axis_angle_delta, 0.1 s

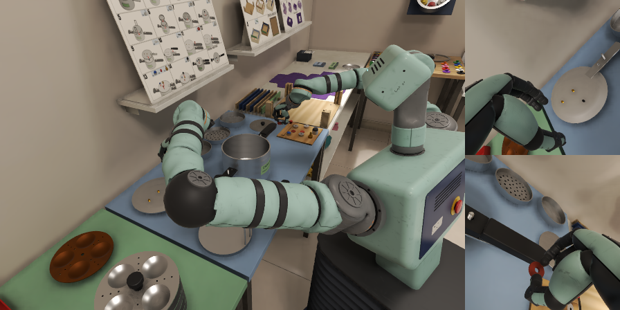R 635 -156 125, -1 1 -100, 100 0 -1, 8, tips 15 24 91, 15 52 92, 5 38 54. L 539 388 217, 0 0 -100, -91 -42 0, 44, tips 12 -11 105, 17 -67 105, 3 -68 105. Base. Camera -109 621 685, 68 -47 -56, -59 -80 -5

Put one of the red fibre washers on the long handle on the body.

right position: 0.2 3.6 0.4; rotation: 0.62 -0.66 0.42 0.2; gripper: 0.0; thumb: 0.1 0.4 -0.1; index: 0.1 -0.4 -0.2; middle: 0.0 0.0 0.0
left position: 0.0 0.0 0.0; gripper: 4.4; thumb: 0.0 0.0 0.0; index: 0.0 0.1 0.0; middle: 0.0 0.0 0.0
base: 0.0 0.0 0.0
